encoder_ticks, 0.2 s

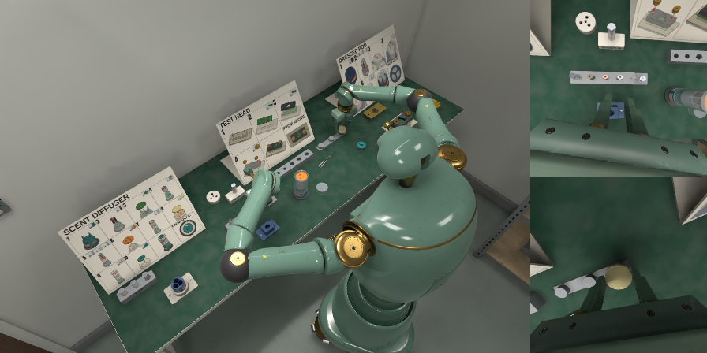R joints 102 43 -103 73 -114 95 10, 591 -322 896, 0 0 -100, -16 -99 0, 45. L joints 124 66 -108 128 -121 88 26, 465 263 1004, 34 -7 -94, -21 -98 0, 24. Torso joints 276. Base. Camera -145 656 2090, 50 -35 -79, -63 -78 -6
3206,2542,881,2881,750,3130,2159,45,3462,2796,814,3505,666,3044,2340,24,276,0,0,2048

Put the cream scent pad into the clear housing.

3250,2536,882,2949,744,3173,2182,38,3462,2797,814,3505,666,3044,2340,24,276,0,0,2048
